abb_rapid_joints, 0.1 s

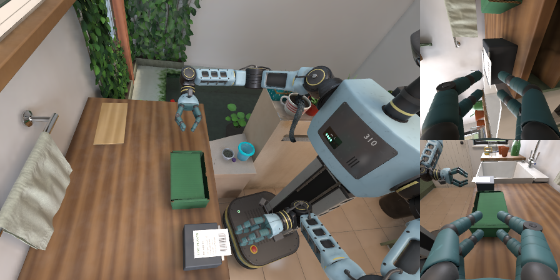R joints 33 55 -26 68 124 -84 3, 523 -304 160, 17 89 -42, 98 -18 0, 23, tips 18 -20 132, 19 19 131, -19 19 131, -19 -19 131. L joints 75 28 -136 122 -23 -103 125, 444 114 85, 98 0 -20, -20 4 -98, 25, tips 19 21 131, 19 -21 131, -19 -21 131, -19 21 131. Torso joints 727. Base. Camera 707 202 743, -33 -56 -76, -94 30 18
T_ROB_R: MoveAbsJ [32.9,54.9,-25.5,68.3,123.5,-84.2,2.6], vmax, fine, tool0;
T_ROB_R: g_MoveTo 23.0;
T_ROB_R: Set_thumb [18.5,-19.8,131.7];
T_ROB_R: Set_index [18.6,19.4,130.9];
T_ROB_R: Set_middle [-18.6,19.4,130.9];
T_ROB_R: Set_ring [-18.6,-19.2,131.1];
T_ROB_L: MoveAbsJ [74.9,28.1,-135.7,122.1,-22.9,-103.3,125.2], vmax, fine, tool0;
T_ROB_L: g_MoveTo 25.5;
T_ROB_L: Set_thumb [18.5,21.0,131.2];
T_ROB_L: Set_index [18.6,-20.7,130.9];
T_ROB_L: Set_middle [-18.6,-20.5,130.9];
T_ROB_L: Set_ring [-18.6,20.9,131.1];
Set_torso [727.2];
Set_base [0.0,0.0,0.0];

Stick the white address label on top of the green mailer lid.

T_ROB_R: MoveAbsJ [32.9,54.9,-25.6,68.3,123.5,-84.1,2.6], vmax, fine, tool0;
T_ROB_R: g_MoveTo 22.7;
T_ROB_R: Set_index [18.6,19.7,131.3];
T_ROB_R: Set_middle [-18.6,19.7,131.3];
T_ROB_R: Set_ring [-18.6,-18.9,131.5];
T_ROB_L: MoveAbsJ [74.7,28.1,-134.5,120.3,-22.2,-101.7,125.0], vmax, fine, tool0;
T_ROB_L: g_MoveTo 25.7;
T_ROB_L: Set_thumb [18.5,21.2,131.2];
T_ROB_L: Set_index [18.6,-20.6,131.1];
T_ROB_L: Set_middle [-18.6,-20.5,131.1];
T_ROB_L: Set_ring [-18.6,21.0,131.3];
Set_base [0.1,0.0,0.0];
